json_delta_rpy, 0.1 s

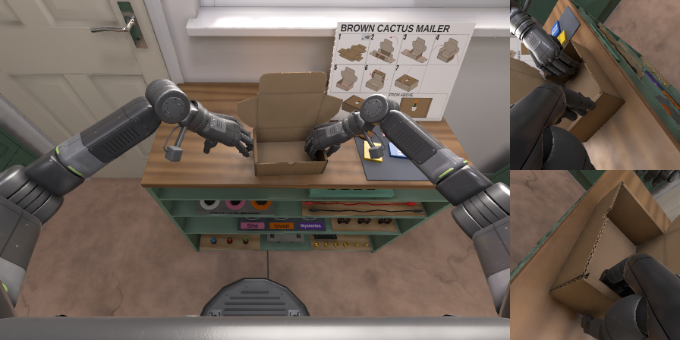R 519 -203 810, 14 -3 -99, 1 100 -3, 10, tips 15 36 124, 21 61 125, 3 61 125, -12 62 121, -27 64 109. L 472 76 895, 24 5 -97, 2 100 5, 96, tips 15 8 124, 21 -102 125, 4 -103 125, -12 -103 122, -28 -101 104. Base. Head 0 55. Camera 75 -1 1399, 55 0 -83, 0 -100 0

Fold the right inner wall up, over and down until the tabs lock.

{"right": {"grip": 0.22, "thumb": {"thumb_x": 0.0, "thumb_y": -3.4, "thumb_z": -0.1}, "index": {"index_x": 0.0, "index_y": 2.9, "index_z": 0.0}, "middle": {"middle_x": 0.0, "middle_y": 3.8, "middle_z": -0.1}, "ring": {"ring_x": 0.0, "ring_y": 2.9, "ring_z": 0.0}, "little": {"little_x": 0.0, "little_y": 2.0, "little_z": 0.0}}}
